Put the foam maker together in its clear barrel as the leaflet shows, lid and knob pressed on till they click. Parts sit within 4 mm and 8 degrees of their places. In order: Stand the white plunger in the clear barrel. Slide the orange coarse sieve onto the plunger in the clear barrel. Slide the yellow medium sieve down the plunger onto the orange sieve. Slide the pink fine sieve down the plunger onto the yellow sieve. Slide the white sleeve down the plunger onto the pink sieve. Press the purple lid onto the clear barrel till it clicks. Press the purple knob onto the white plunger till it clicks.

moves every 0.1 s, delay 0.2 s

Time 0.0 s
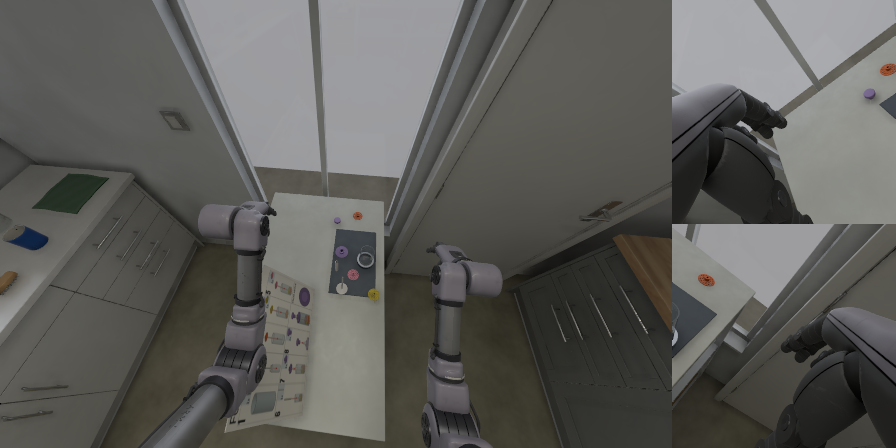C558 R580670319500600500511500599096t515488623i526605624m505606625r484606622l460602603e558650223 L446648342500600500489500401096t515512623i526395624m505394625r484394622l460398603e448643252

hold
Rm500498500
Rm500481499r501490501l500498501
Rm500456485r504458494l505476507
Rm500445462r505437467l511447495
Ri500499500m500459456r503449447l512440467
Rm500483469r501478457l507462454
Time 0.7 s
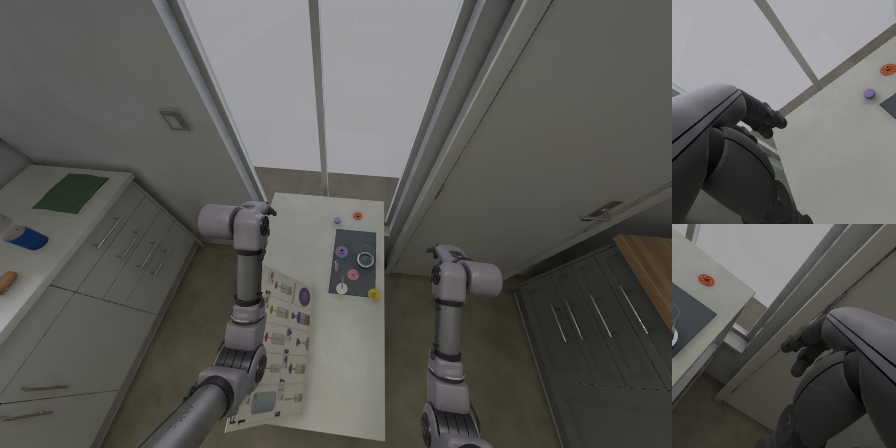C558 R580670319500600500511500599086t515488623i526605624m505572617r487577620l464587609e558650223 L446648342500600500489500401096t515512623i526395624m505394625r484394622l460398603e448643252

Rm500496487r500496479l501490466
Ri500501500m500499494r500499493l499502485
Rm500500496r500500495l500501494
Rm500500497l500500496 B500499502
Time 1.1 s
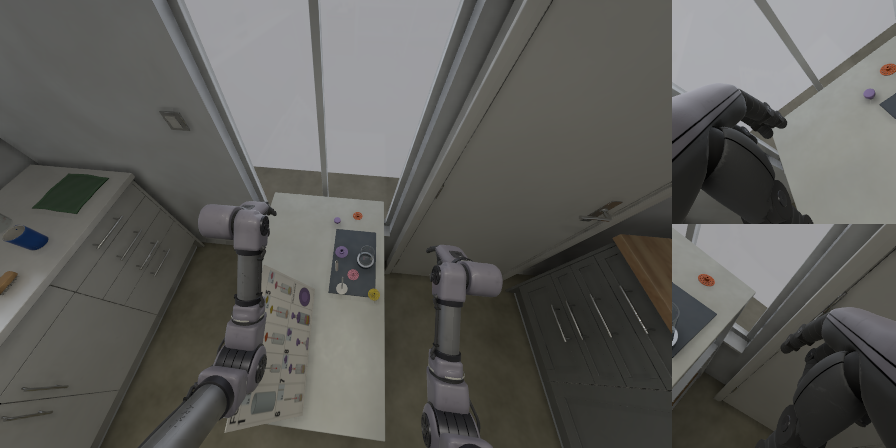C558 R580670319500600500511500599071t515488623i526605624m505544577r489539569l473538563e558650223 L446648342500600500489500401096t515512623i526395624m505394625r484394622l460398603e448643252

B499496506
B498493511
B496489517
B495485523
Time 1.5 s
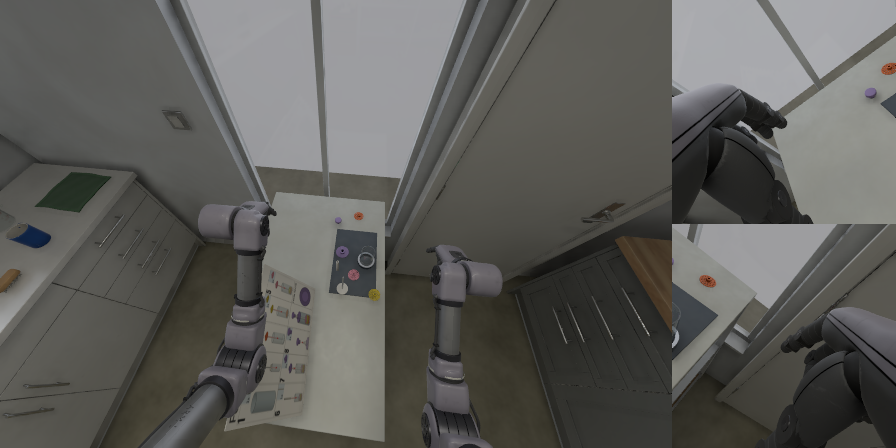C558 R580670319500600500511500599072t515488623i526605625m505544575r489540566l473538560e558650223 L445648342500600500489500401096t515512623i526395624m505394625r484394622l460398603e448643252

B495481529
B494478535
B493475541
B492472545
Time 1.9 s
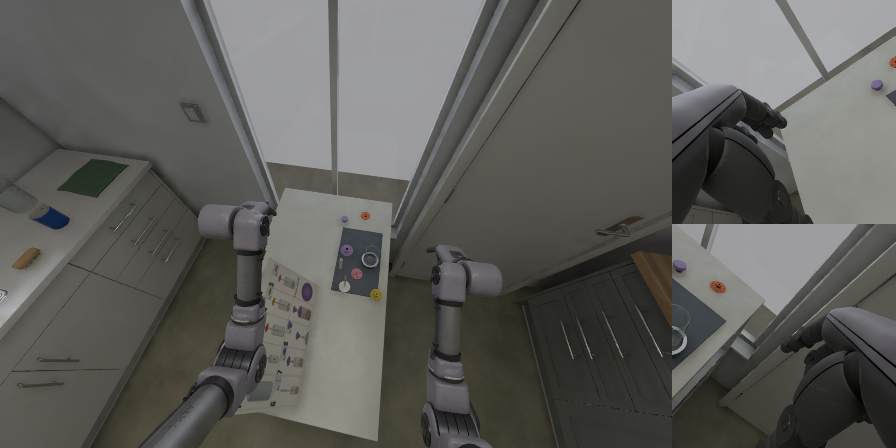C558 R576672320500600500509500600072t515488623i526605625m505544575r489540566l473538559e555652222 L442650341500600500491500400096t515512623i526395624m505394625r484394622l460398603e445645251

B492468550
B491464556
B490462560
B490460563
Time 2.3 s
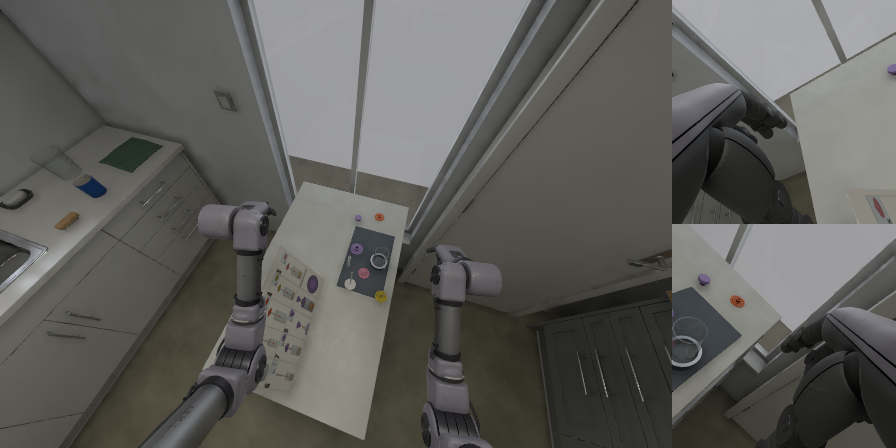C558 R579676323500600500506500600072t515488623i526605625m505544575r489540566l473538559e561656225 L444653339500600500494500400096t515512623i526395624m505394625r484394622l460398603e450649249

B490458566
B489455570
B489453574
B488451577
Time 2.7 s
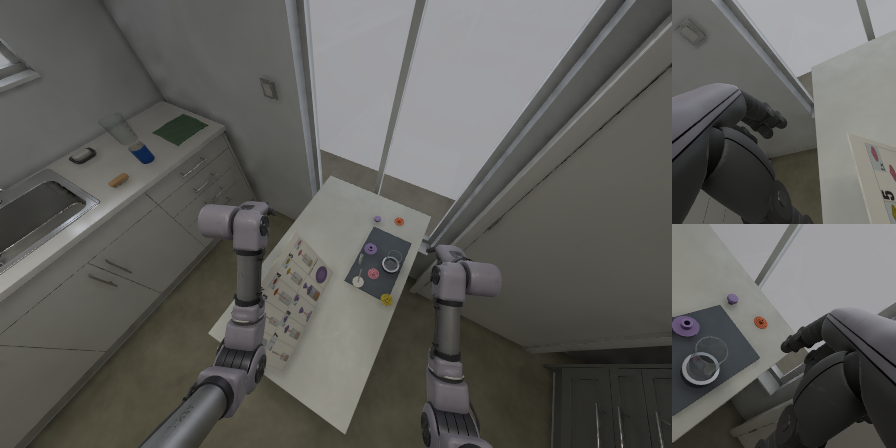C558 R578672322500600500507500600072t515488623i526605625m505544575r489540566l473538559e558652224 L443649340500600500493500400096t515512623i526395624m505394625r484394622l460398603e448645252

B488449579
B488448581
B488446584
B488446585
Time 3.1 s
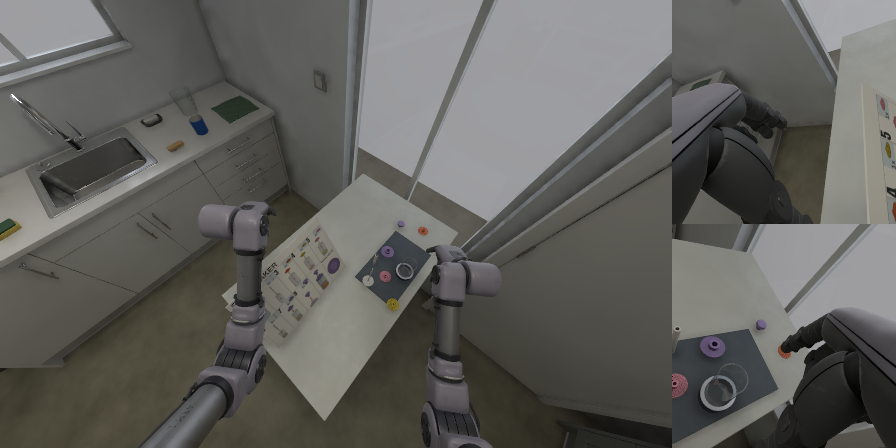C559 R579674318500600500509500600072t515488623i526605625m505544575r489540566l473538559e557654220 L445651338500600500491500400096t515512623i526395624m505394625r484394622l460398603e448647250

B488446585
B487445586
B487446585
B487445587
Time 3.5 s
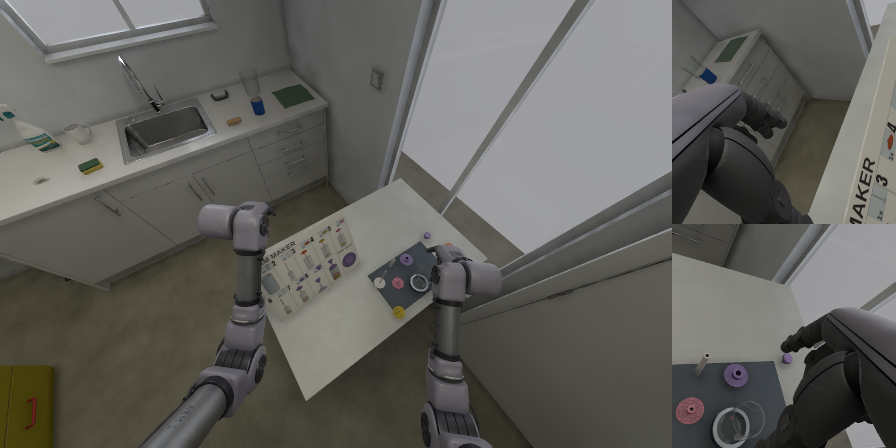C558 R578673319500600500509500600072t515488623i526605625m505544575r489540566l473538559e557653221 L444651338500600500491500400096t515512623i526395624m505394625r484394622l460398603e447646250

B488445586
B488446583
B488446584
B488449580
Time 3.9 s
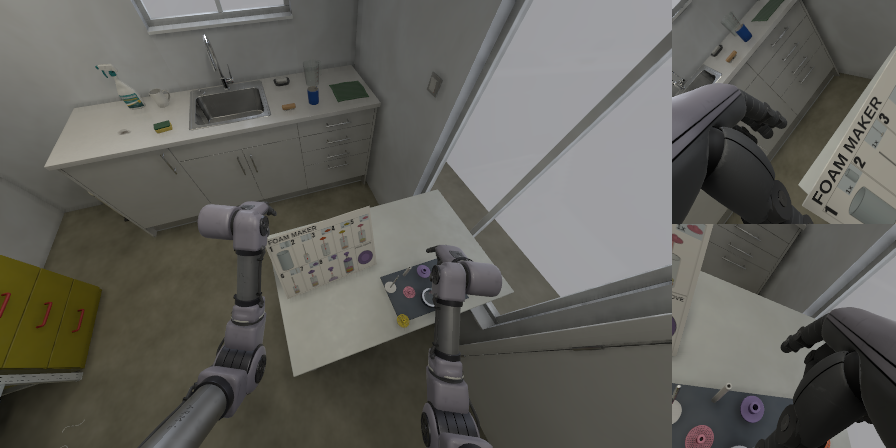C558 R582670323500600500504500600072t515488623i526605625m505544575r489540566l473538559e566650225 L447648337500600500495500400096t515512623i526395624m505394625r484394622l460398603e455643247

B488450578
B489451577
B489454573
B489456570
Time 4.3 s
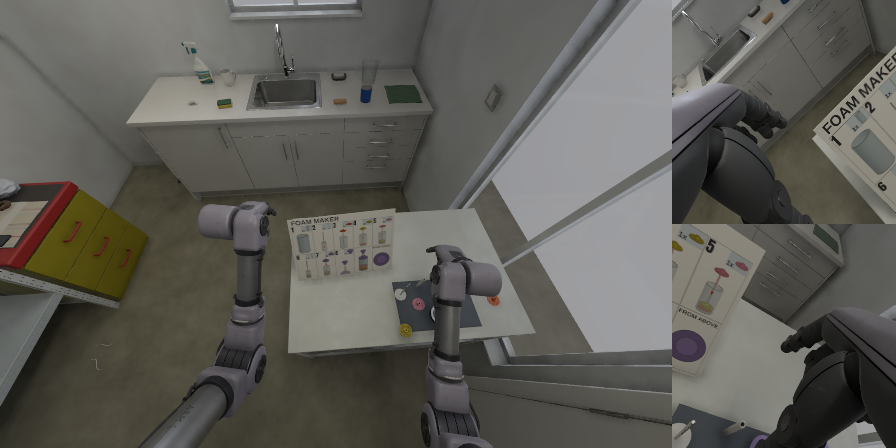C558 R578672321500600500507500600072t515488623i526605625m505544575r489540566l473538559e558652223 L444650339500600500493500400096t515512623i526395624m505394625r484394622l460398603e448645251

B490458566
B490460562
B490463559
B491466554
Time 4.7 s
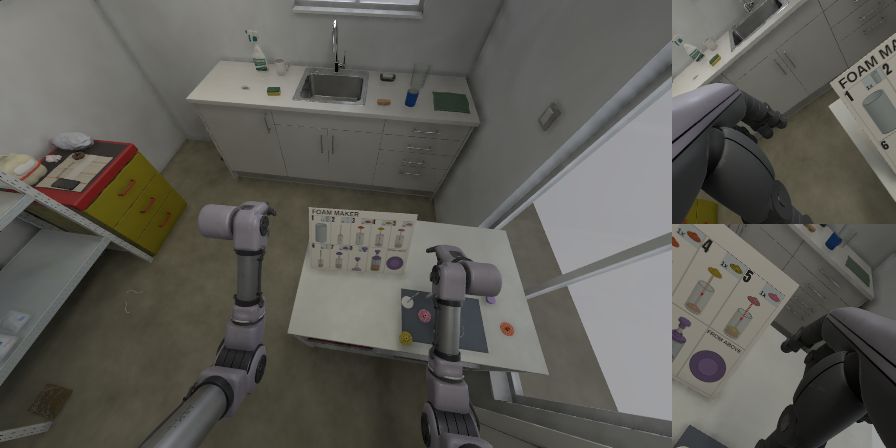C558 R581671318500600500508500600072t515488623i526605625m505544575r489540566l473538559e560650221 L446648337500600500492500400096t515512623i526395624m505394625r484394622l460398603e450644248

B492470548
B493473542
B493475539
B494479533
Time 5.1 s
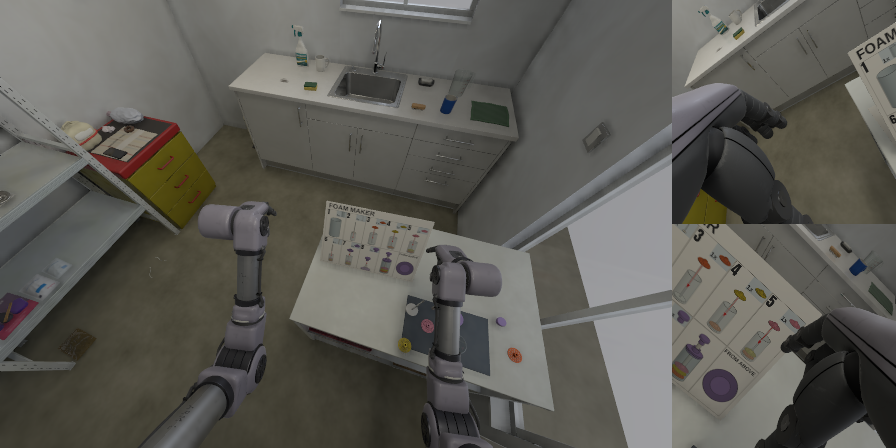C558 R578673316500600500510500599072t515488623i526605625m505544575r489540566l473538559e555653219 L444651338500600500490500401096t515512623i526395624m505394625r484394622l460398603e446646249

B495483527
B496487521
B497491516
B499494510
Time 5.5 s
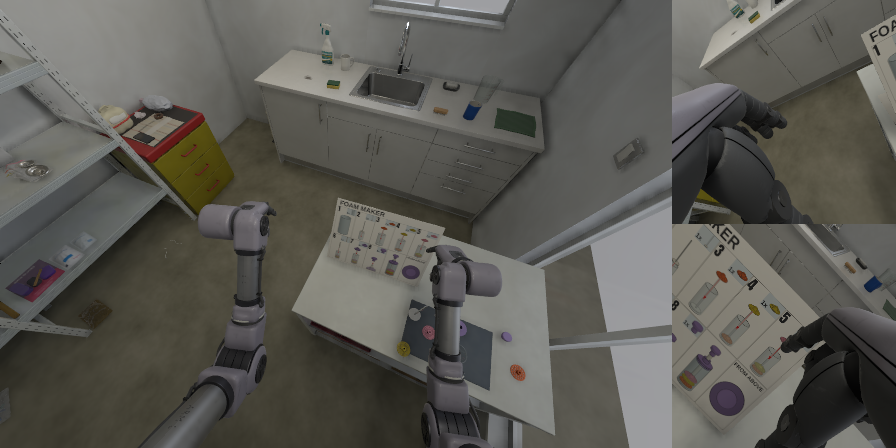C558 R580674316500600500510500600072t515488623i526605625m505544575r489540566l473538559e559654219 L446651337500600500490500400096t515512623i526395624m505394625r484394622l460398603e449647247

hold
hold
hold
hold
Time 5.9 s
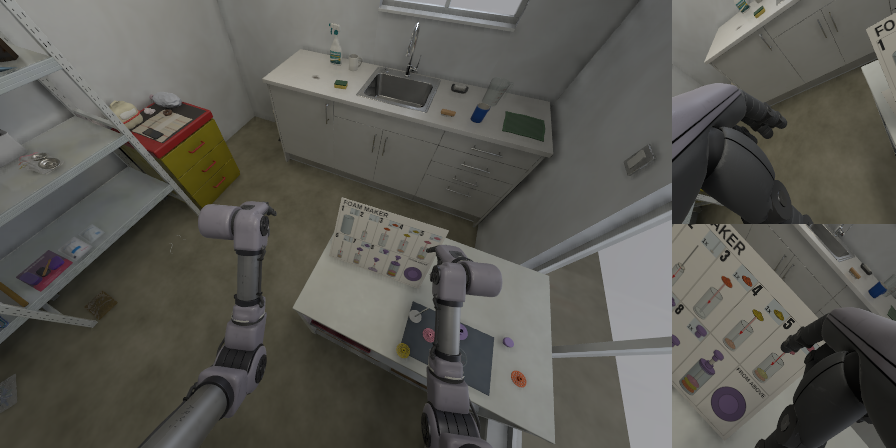C558 R579671316500600500509500600072t515488623i526605625m505544575r489540566l473538559e558651219 L445649337500600500490500400096t515512623i526395624m505394625r484394622l460398603e449644246

hold
hold
R500505500e500505500 L500505500e500505500
R500513500e500513500 L500513500e500513500
R500518499e500519500 L500518499e500518500
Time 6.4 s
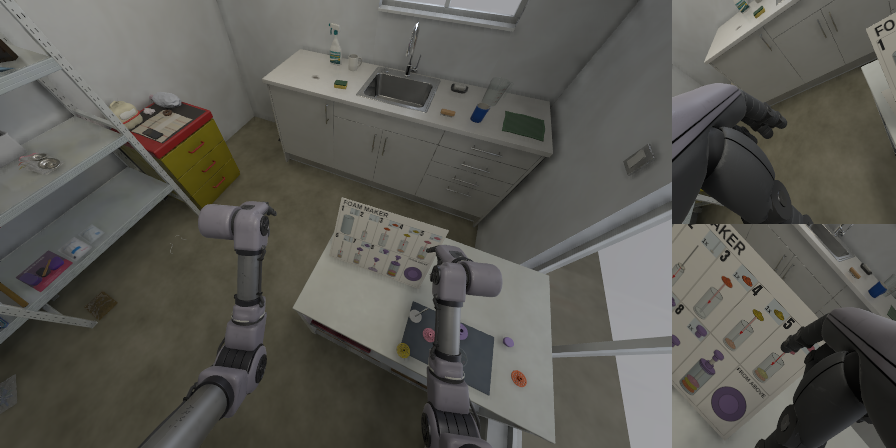C558 R579671316500600500509500600072t515488623i526605625m505544575r489540566l473538559e559651219 L445649337500600500491500400096t515512623i526395624m505394625r484394622l460398603e449644246

R500516500e500517500 L500516500e500517501
R500510501e500511501 L500510501e500511501
hold
hold
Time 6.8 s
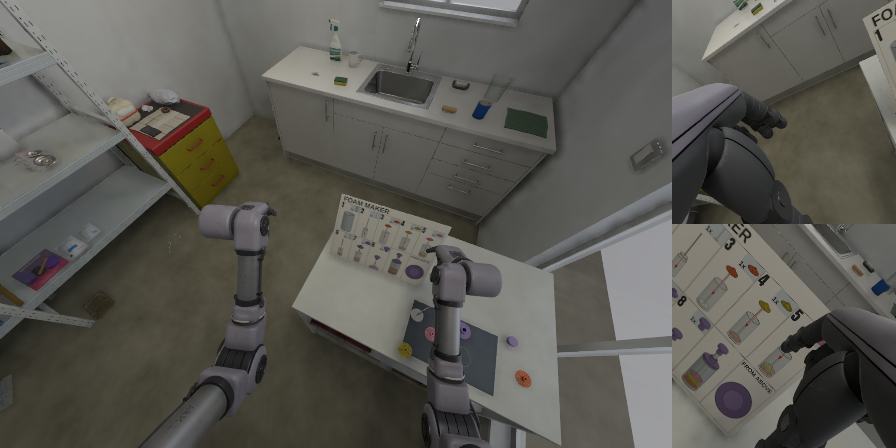C558 R583677320500600500511500599072t515488623i526605625m505544575r489540566l473538559e561657224 L449654343500600500489500401096t515512623i526395624m505394625r484394622l460398603e451650252

hold
hold
R500502497t500502501i500498501
R500504495t500505501i499495501
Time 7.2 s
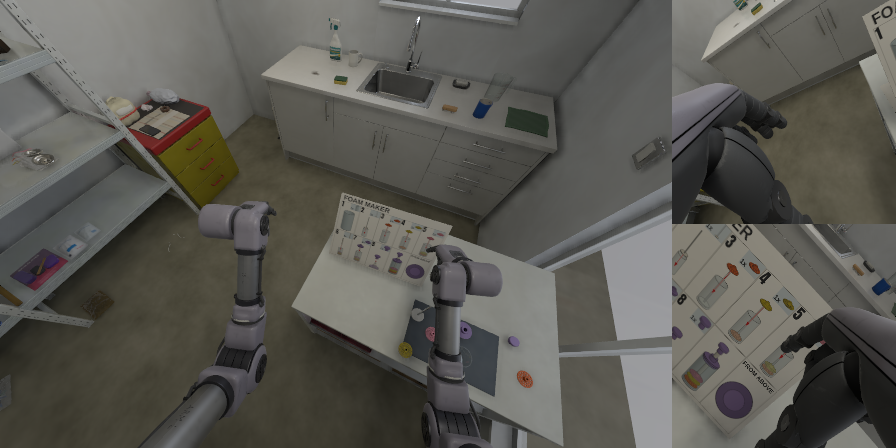C558 R579670320500600500510500599072t515488623i526605625m505544575r489540566l473538559e558650223 L445648342500600500490500401096t515512623i526395624m505394625r484394622l460398603e448643251

R501505493t500508501i499492501
R501506492t500510501i499491500
R501508491501500500500t500511501i499490500
R501510489i499490495
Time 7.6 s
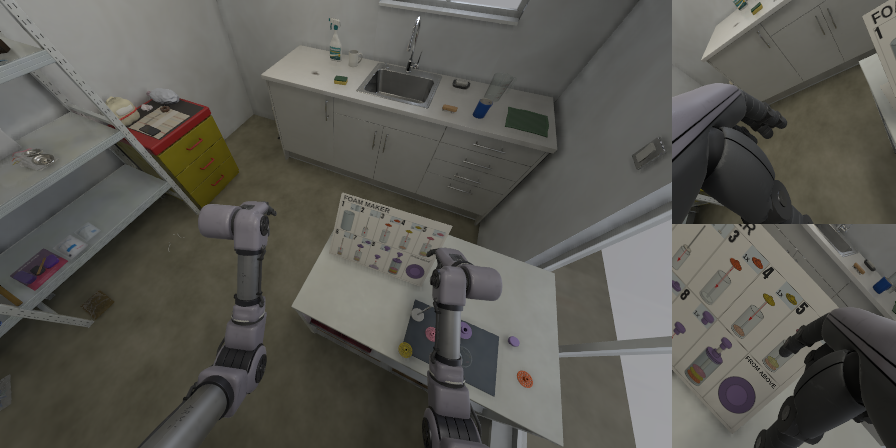C558 R580672317500600500510500599060t515495624i525596626m505544575r489540566l473538559e559651220 L445648342500600500490500401096t515512623i526395624m505394625r484394622l460398603e448643251

R502512486502500500500t500504499i499490491
R502512484t500502496i500490487
R502513482502500500500t500505492i499491489
R501514483503500500500t500508488i500496493
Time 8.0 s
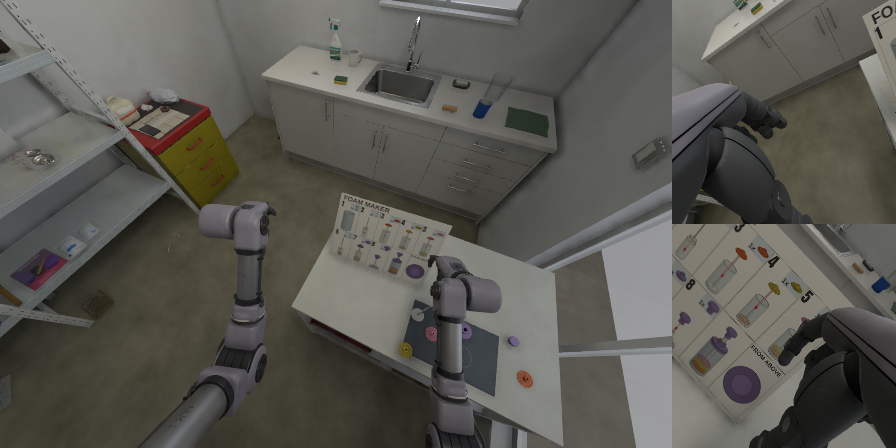C558 R580676313500600502510498599045t515503625i524583619m505544575r489540566l473538559e559652214 L445648342500600500490500401096t515512623i526395624m505394625r484394622l460398603e448643251

R501514483503500499500t500510486i500497497
R501515482503500499500t500509494i500498499
R502514483t501514500i499486496m500500497r500501498l500500498
R502512484502500500500t500500498i500499500m500500499r500501500l500499500
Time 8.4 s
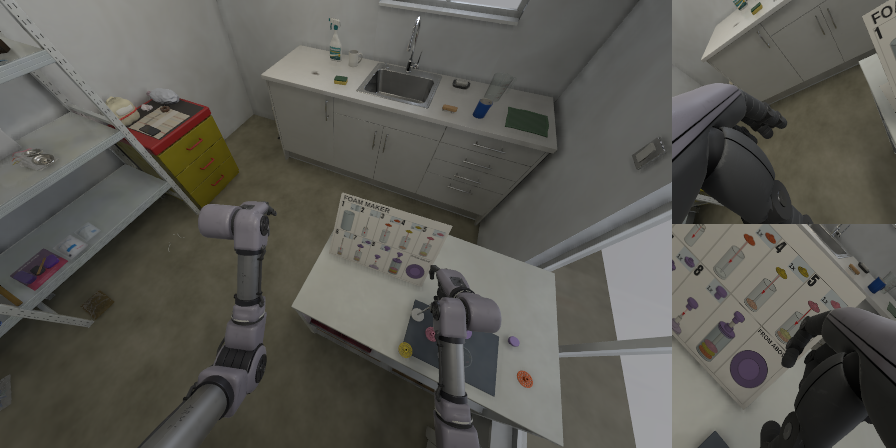C558 R581682305501600506510494599031t515514611i524576610m505544575r489540566l473538559e560653203 L445648342500600500490500401096t515512623i526395624m505394625r484394622l460398603e448643251

R501511487t500500498i500499500 L500500500
R501510488501500500500t500496497i501507502m500500502r500500501l500500501
R501508491m500500501
R501506492t500499499
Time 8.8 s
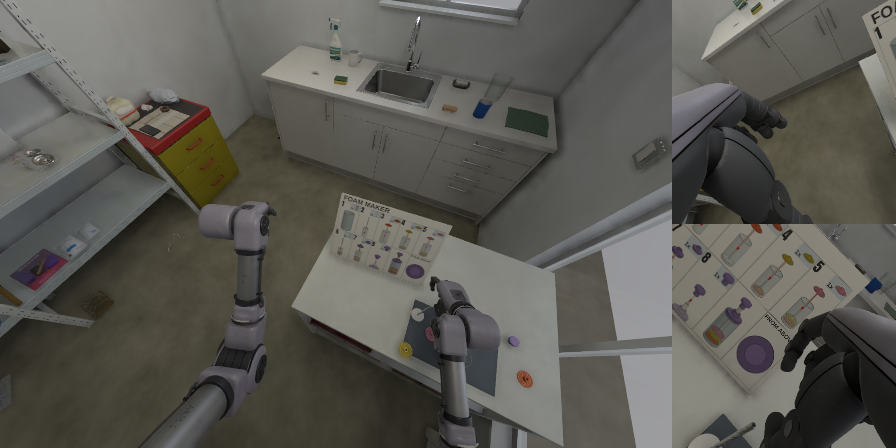C558 R581687299501600509510491599024t516518610i523572609m505544573r489541566l473537559e561653194 L445648342500600500490500401096t515512623i526395624m505394625r484394622l460398603e448643251

R501505494
R501504496
R500502498
hold
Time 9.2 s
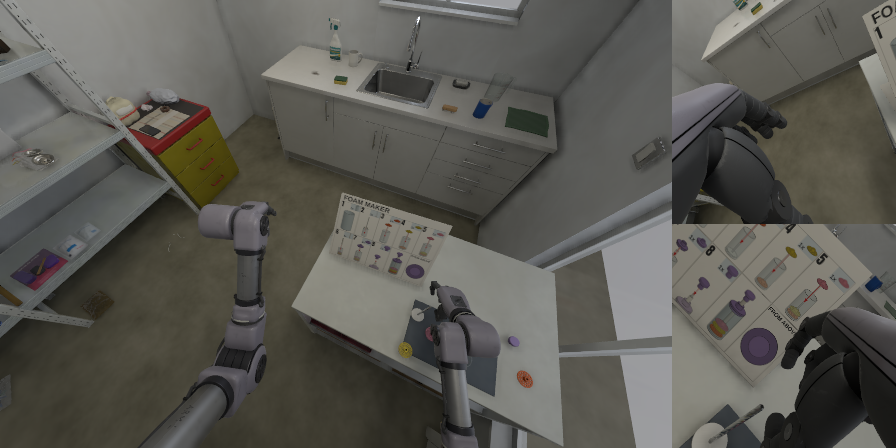C558 R582690296501600509510491599027t516518609i523575610m505544574r489540566l473538559e562653189 L445648342500600500490500401096t515512623i526395624m505394625r484394622l460398603e448643251

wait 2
R499505499t500505500i500496500
R497511499t500507500i500495500
R496516499i500495500
R497515500501500500500i500495500
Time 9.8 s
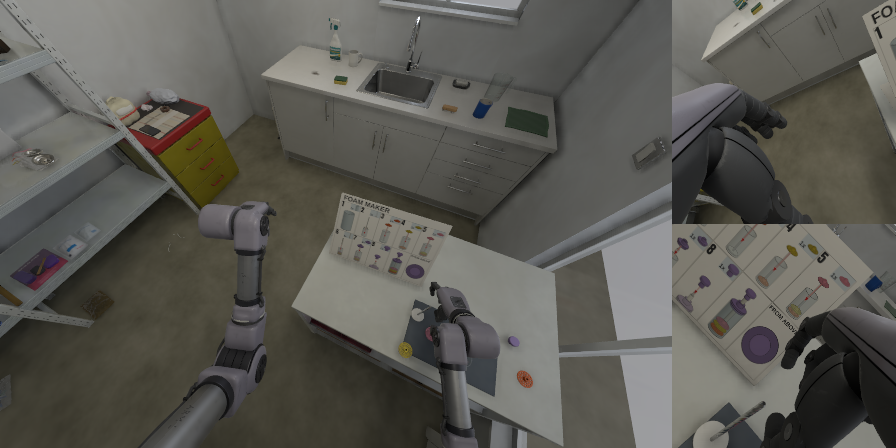C558 R582692295501600509510491599023t516520609i523573610m505544574r489540566l473538559e561653189 L445648342500600500490500401096t515512623i526395624m505394625r484394622l460398603e448643251

R499514499i500495500
R500512499i500495500
R500509500t500501500i500495500
R500506500t500503500i500495500
